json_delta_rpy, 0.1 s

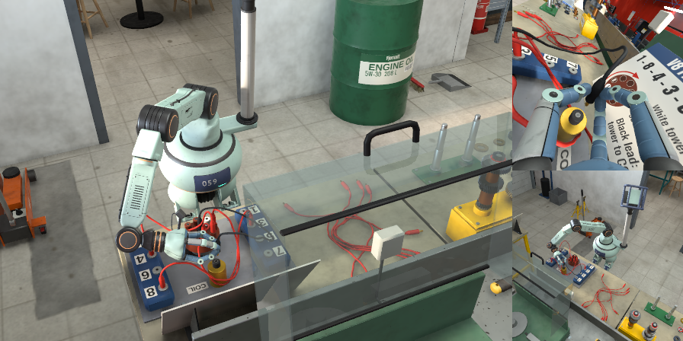R 543 -142 164, 33 92 -21, 94 -34 0, 9, tips 0 -19 146, 7 7 143, -4 7 143. Base. Camera 1617 -423 1280, -74 29 -60, 38 92 -3

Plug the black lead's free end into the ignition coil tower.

{"arm": {"position": {"x": -1.3, "y": -1.6, "z": -3.4}, "grip": 0.00}}
